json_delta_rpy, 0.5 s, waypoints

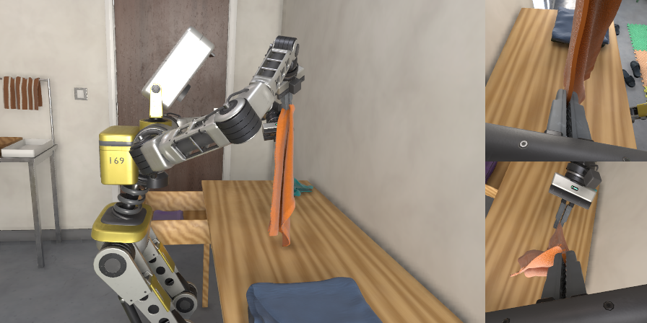R 451 -78 1267, 22 61 -76, 75 40 53, 3. L 482 47 1091, 8 -76 -64, -99 3 -16, 3. Base. Camera 171 -1209 1363, 13 96 -24, 99 -12 5

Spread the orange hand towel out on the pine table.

{"right": {"position": {"x": -13.0, "y": -1.7, "z": -0.3}, "rotation": {"roll": -10.9, "pitch": -15.4, "yaw": 11.1}, "grip": 0.00}, "left": {"position": {"x": -17.1, "y": 23.9, "z": 16.8}, "rotation": {"roll": 5.7, "pitch": -3.1, "yaw": 2.9}, "grip": 0.00}}
